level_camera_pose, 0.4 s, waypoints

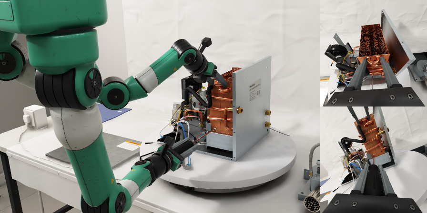R 69 511 1168, 62 0 79, 70 46 -55, 27. L 179 331 1273, 50 58 64, 79 0 -62, 42. Base. Camera 689, -2 30 95, 100 6 0
R517628542562500579570546445027 L545583568550558564579500438042 B500500500

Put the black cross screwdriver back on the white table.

R518628542562501578565444449000 L545583569550558564579500438033
